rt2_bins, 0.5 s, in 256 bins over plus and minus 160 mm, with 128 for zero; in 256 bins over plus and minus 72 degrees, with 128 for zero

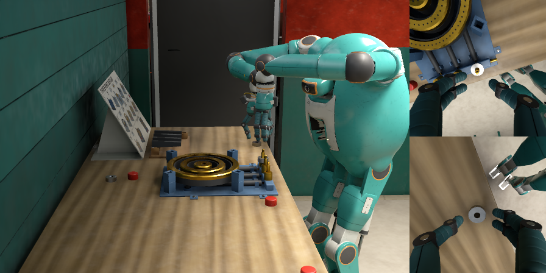R 334 -115 39, 0 0 -100, -76 65 0, 52, tips 0 -35 146, 12 34 147, -12 34 147. L 460 179 136, 0 0 -100, -67 -74 0, 38, tips 0 28 145, 12 -27 147, -12 -27 146. Base. Camera 1263 1697 628, -35 -89 -28, -93 36 0

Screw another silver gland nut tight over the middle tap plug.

0 128 128 111 128 128 128 199 128 137 128 128 118 128 128 117 128 128 128 128 128 128 128 178 128 128 128 128 128 128 128 128 128 128 128 128
